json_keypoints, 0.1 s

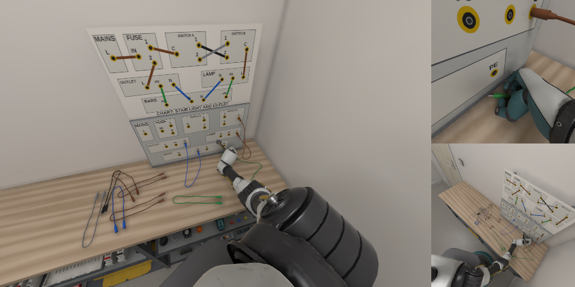R 506 -577 3, 54 2 -84, 4 -100 0, 11, tips 18 28 106, 18 66 108, 6 43 74, -10 40 66, -21 39 59. Base. Head -43 43. Camera 51 -62 750, 53 -50 -68, -68 -73 0
{"arm": {"points": [441.7, -579.2, 104.1, 505.4, -561.6, 2.7, 506.5, -592.9, 2.9], "thumb": [17.5, 28.3, 105.9], "index": [17.8, 66.1, 107.8], "middle": [6.2, 43.3, 73.9], "ring": [-9.8, 40.4, 65.9], "little": [-21.0, 38.9, 59.3]}, "base": [0.0, 0.0, 0.000], "head": [-0.753, 0.748]}

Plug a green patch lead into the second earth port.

{"arm": {"points": [441.8, -579.4, 97.6, 505.5, -562.3, -3.8, 506.6, -592.6, -3.7], "thumb": [17.5, 30.8, 105.9], "index": [17.7, 63.5, 107.8], "middle": [6.2, 43.6, 73.6], "little": [-21.6, 39.0, 58.9]}, "head": [-0.755, 0.748]}
